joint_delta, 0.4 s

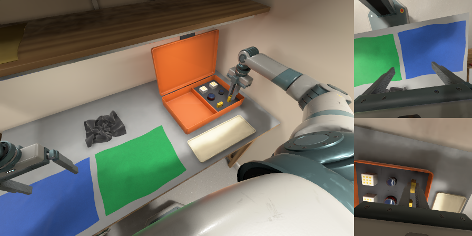R joints 31 66 -30 82 70 -90 -90, 535 -626 854, 0 1 -100, -100 -8 -1, 15. L joints 73 58 -79 134 81 -94 75, 439 268 959, 0 0 -100, 0 100 0, 128. Torso joints 756. Base. Head -28 52. Camera 121 -36 1474, 54 -29 -79, -47 -88 0

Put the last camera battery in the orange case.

R494495497493495511497496 B500500500
